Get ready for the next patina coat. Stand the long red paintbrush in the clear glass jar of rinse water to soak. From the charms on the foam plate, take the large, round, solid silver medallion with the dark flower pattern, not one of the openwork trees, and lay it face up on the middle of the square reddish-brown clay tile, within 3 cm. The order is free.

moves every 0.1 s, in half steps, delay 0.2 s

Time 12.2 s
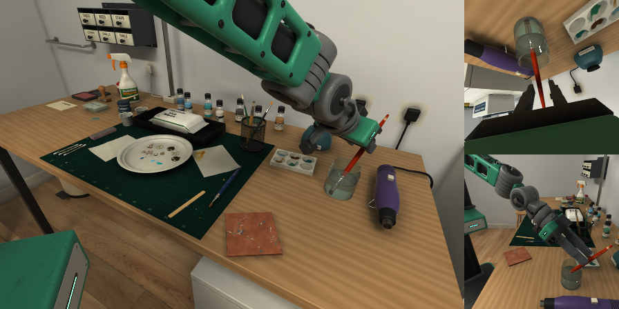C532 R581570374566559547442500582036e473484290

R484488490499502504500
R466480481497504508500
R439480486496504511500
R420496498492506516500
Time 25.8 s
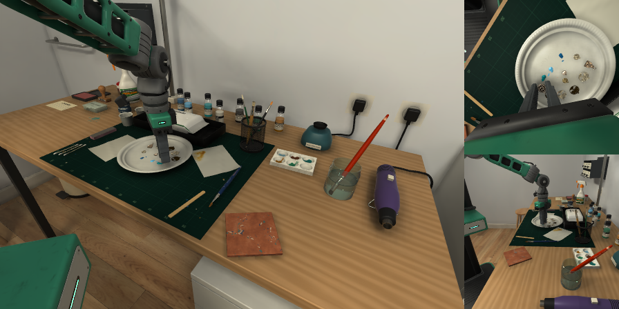C532 R452596392500600500455500589020e439486311

R574490419
R577496417498502499500
R578498415
R576498419498502499500
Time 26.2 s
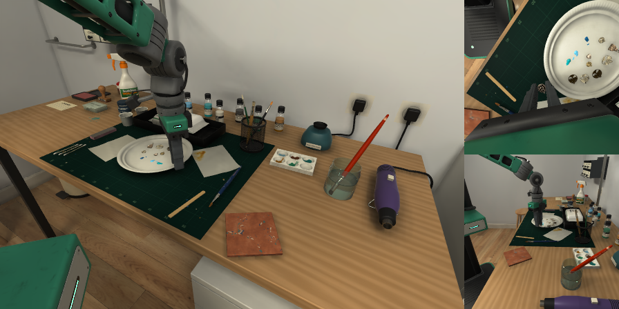C532 R467592377500600501456499590020e443477301

R576498419
R578498420498504499500
R576498419
R576500421498504499500
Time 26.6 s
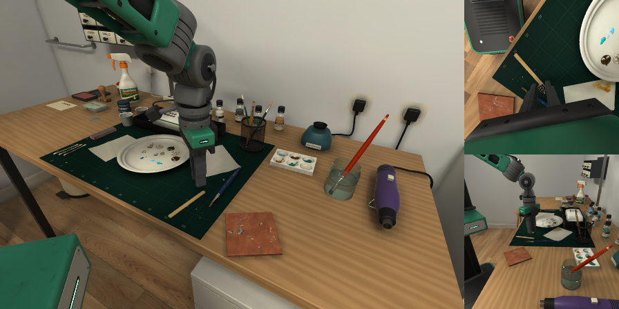C532 R483592360500600501457500590020e448472291

R578500420
R575500423500502500500
R572500426500504500500
R561500439
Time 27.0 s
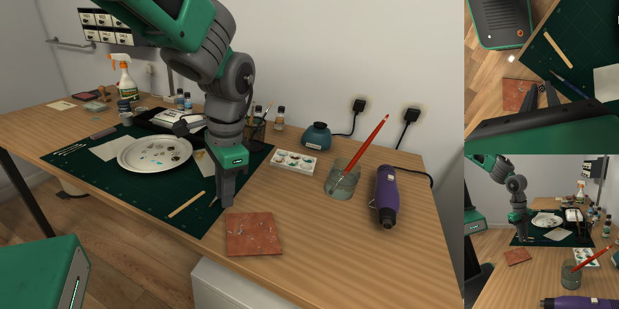C532 R500592343500600500459500591020e453469284

R544500456498502499500
R523500477
hold
hold
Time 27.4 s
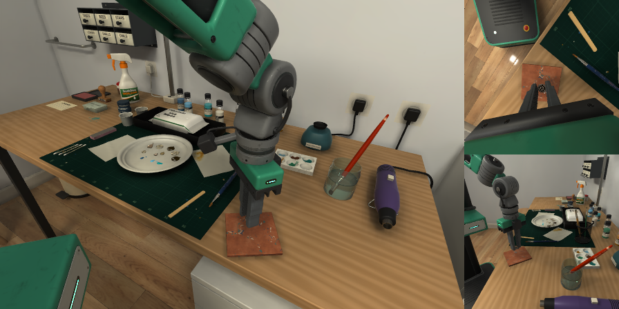C532 R511592332500600501461499592020e457469279

R500500500
R500502500
R502514501
R506526502
